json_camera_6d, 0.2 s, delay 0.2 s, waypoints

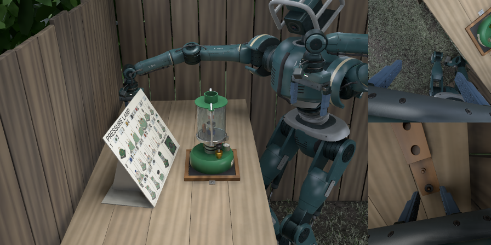R -244 -48 1959, 4 89 45, -100 0 7, 42. L 394 -54 1289, 4 89 45, -55 -36 75, 110. Base. Camera 881, -4 -89 -45
{"right": {"position": [-0.244, -0.048, 1.959], "rotation": [-0.062, 0.455, -0.888, -0.997, 0.003, 0.072], "gripper": 0.042}, "left": {"position": [0.394, -0.054, 1.289], "rotation": [-0.834, 0.279, -0.477, -0.551, -0.357, 0.754], "gripper": 0.110}, "base": [0.000, 0.000, 0.000]}

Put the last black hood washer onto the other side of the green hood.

{"right": {"position": [-0.244, -0.048, 1.958], "rotation": [-0.059, 0.454, -0.889, -0.998, 0.006, 0.069], "gripper": 0.042}, "left": {"position": [0.393, -0.054, 1.288], "rotation": [-0.833, 0.280, -0.477, -0.551, -0.357, 0.754], "gripper": 0.110}, "base": [0.000, 0.000, 0.000]}
